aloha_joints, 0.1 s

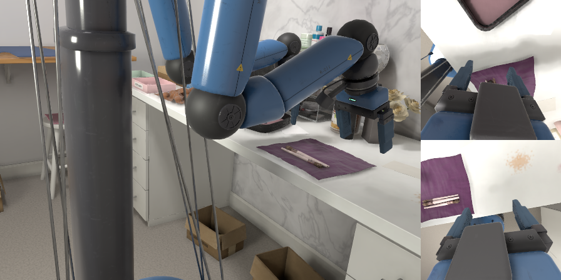R joints 2 -16 134 1 -95 -2, 398 -224 884, 38 0 -93, 0 -100 0, 94. L joints -11 8 100 0 -108 73, 473 135 821, -1 -1 -100, 88 -48 0, 78. Torso joints 672. Base. Camera -302 -709 1126, 50 80 -32, 86 -51 6
[-0.198, 0.143, 1.739, 0.008, -1.887, 1.267, 0.83, 0.036, -0.283, 2.332, 0.015, -1.661, -0.031, 1.00, 0.672, 0.000, 0.000, 0.000]

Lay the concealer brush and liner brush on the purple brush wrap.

[-0.115, 0.145, 1.745, -0.003, -1.889, 1.058, 0.83, 0.036, -0.283, 2.332, 0.015, -1.662, -0.031, 1.00, 0.672, 0.000, 0.000, 0.000]
